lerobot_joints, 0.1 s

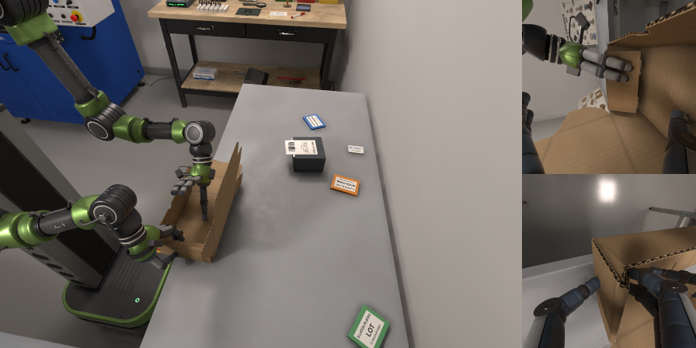R joints -14 -3 112 -22 -94 -75, 502 -116 41, 33 37 -87, -9 93 36, 28, tips 0 -19 143, 12 28 146, -12 24 147. L joints -6 8 92 34 -88 -84, 533 -20 102, 5 -97 -25, 15 25 -96, 126, tips 0 92 136, 12 -101 129, -12 -101 129. Torso joints 682. Base. Camera 802 -413 753, -11 65 -75, 99 17 0
{"right_j1.pos": -14.4, "right_j2.pos": -3.4, "right_j3.pos": 111.8, "right_j4.pos": -22.5, "right_j5.pos": -93.8, "right_j6.pos": -74.6, "right_grip.pos": 22, "right_thumb_x.pos": 0.0, "right_thumb_y.pos": -19.1, "right_thumb_z.pos": 142.6, "right_index_x.pos": 11.5, "right_index_y.pos": 28.3, "right_index_z.pos": 146.3, "right_middle_x.pos": -11.5, "right_middle_y.pos": 24.2, "right_middle_z.pos": 146.5, "left_j1.pos": -5.6, "left_j2.pos": 8.2, "left_j3.pos": 92.4, "left_j4.pos": 34.4, "left_j5.pos": -87.9, "left_j6.pos": -84.2, "left_grip.pos": 100, "left_thumb_x.pos": 0.0, "left_thumb_y.pos": 92.2, "left_thumb_z.pos": 136.5, "left_index_x.pos": 11.5, "left_index_y.pos": -101.2, "left_index_z.pos": 129.3, "left_middle_x.pos": -11.5, "left_middle_y.pos": -101.2, "left_middle_z.pos": 129.3, "t1.pos": 681.5, "forward.pos": 0.0, "left.pos": 0.0, "turn_left.pos": 0.0}

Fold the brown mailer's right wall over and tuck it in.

{"right_j1.pos": -8.5, "right_j2.pos": -4.4, "right_j3.pos": 113.2, "right_j4.pos": -12.4, "right_j5.pos": -90.7, "right_j6.pos": -79.7, "right_grip.pos": 10, "right_thumb_x.pos": 0.0, "right_thumb_y.pos": 2.6, "right_thumb_z.pos": 133.3, "right_index_x.pos": 11.5, "right_index_y.pos": 10.5, "right_index_z.pos": 140.7, "right_middle_x.pos": -11.5, "right_middle_y.pos": 4.2, "right_middle_z.pos": 139.0, "left_j1.pos": -5.4, "left_j2.pos": 8.2, "left_j3.pos": 89.6, "left_j4.pos": 36.9, "left_j5.pos": -85.9, "left_j6.pos": -86.0, "left_grip.pos": 100, "left_thumb_x.pos": 0.0, "left_thumb_y.pos": 106.1, "left_thumb_z.pos": 120.5, "left_index_x.pos": 11.5, "left_index_y.pos": -102.6, "left_index_z.pos": 128.0, "left_middle_x.pos": -11.5, "left_middle_y.pos": -102.6, "left_middle_z.pos": 128.0, "t1.pos": 680.8, "forward.pos": 0.0, "left.pos": -0.2, "turn_left.pos": 0.0}
